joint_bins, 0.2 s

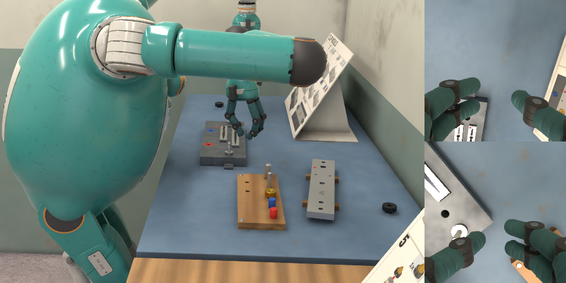R joints 96 44 -73 129 -102 92 -25, 348 -44 98, 14 0 -99, 64 -76 9, 18, tips 0 -18 146, 12 17 147, -12 17 147. L joints 104 92 -80 106 -76 87 29, 456 360 203, 1 0 -100, 99 -15 1, 30, tips 0 24 145, 12 -22 147, -12 -22 147. Torso joints 445. Base. Camera -16 -1275 533, 21 92 -34, 98 -21 2

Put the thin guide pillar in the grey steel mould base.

110 168 140 142 136 121 164 36 128 128 128 128 128 128 128 128 128 128 128 128 128 128 128 128 61 128 128 128 128 128 128 128 128 128 128 128 128 128
